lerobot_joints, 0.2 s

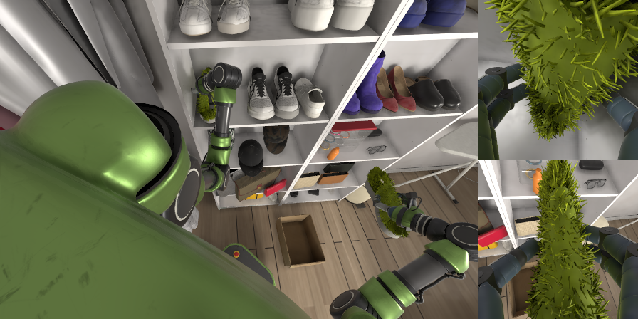R joints 17 14 103 53 -108 34, 639 -231 1171, 73 30 -61, 55 -78 28, 44, tips 0 -29 145, 12 30 146, -12 34 146. L joints 28 25 118 123 106 94, 507 591 1327, 44 56 -70, -77 63 1, 67, tips 0 44 145, 12 -43 147, -12 -38 147. Torso joints 816. Camera 89 48 1808, 41 35 -84, 65 -76 0
{"right_j1.pos": 17.3, "right_j2.pos": 14.3, "right_j3.pos": 103.4, "right_j4.pos": 53.4, "right_j5.pos": -108.5, "right_j6.pos": 34.1, "right_grip.pos": 35, "right_thumb_x.pos": 0.0, "right_thumb_y.pos": -28.8, "right_thumb_z.pos": 144.7, "right_index_x.pos": 11.5, "right_index_y.pos": 30.2, "right_index_z.pos": 145.7, "right_middle_x.pos": -11.5, "right_middle_y.pos": 34.4, "right_middle_z.pos": 145.6, "left_j1.pos": 27.9, "left_j2.pos": 24.9, "left_j3.pos": 118.2, "left_j4.pos": 122.7, "left_j5.pos": 106.0, "left_j6.pos": 93.7, "left_grip.pos": 53, "left_thumb_x.pos": 0.0, "left_thumb_y.pos": 43.7, "left_thumb_z.pos": 144.9, "left_index_x.pos": 11.5, "left_index_y.pos": -42.7, "left_index_z.pos": 146.9, "left_middle_x.pos": -11.5, "left_middle_y.pos": -37.8, "left_middle_z.pos": 146.8, "t1.pos": 815.8}

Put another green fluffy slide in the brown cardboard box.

{"right_j1.pos": 17.3, "right_j2.pos": 14.2, "right_j3.pos": 103.5, "right_j4.pos": 53.4, "right_j5.pos": -108.6, "right_j6.pos": 34.1, "right_grip.pos": 23, "right_thumb_x.pos": 0.0, "right_thumb_y.pos": -5.3, "right_thumb_z.pos": 136.8, "right_index_x.pos": 11.5, "right_index_y.pos": 9.2, "right_index_z.pos": 139.9, "right_middle_x.pos": -11.5, "right_middle_y.pos": 18.7, "right_middle_z.pos": 142.2, "left_j1.pos": 21.9, "left_j2.pos": 19.5, "left_j3.pos": 127.7, "left_j4.pos": 117.6, "left_j5.pos": 100.8, "left_j6.pos": 94.7, "left_grip.pos": 39, "left_thumb_x.pos": 0.0, "left_thumb_y.pos": 20.9, "left_thumb_z.pos": 141.5, "left_index_x.pos": 11.5, "left_index_y.pos": -25.5, "left_index_z.pos": 144.9, "left_middle_x.pos": -11.5, "left_middle_y.pos": -15.9, "left_middle_z.pos": 142.6, "t1.pos": 816.0}
